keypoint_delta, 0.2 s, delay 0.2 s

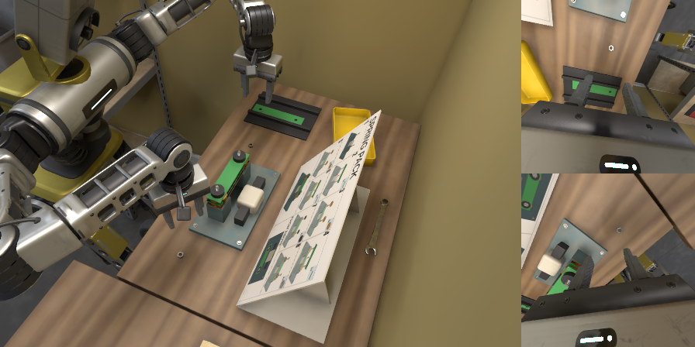R -143 702 452, 0 100 0, -86 0 -50, 54. L 7 666 807, 0 100 0, -92 0 40, 54. Base. Camera 823, 2 78 63, 100 -2 0

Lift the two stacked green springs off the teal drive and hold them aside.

R545466570511499463490499537 L500500500 B500500500
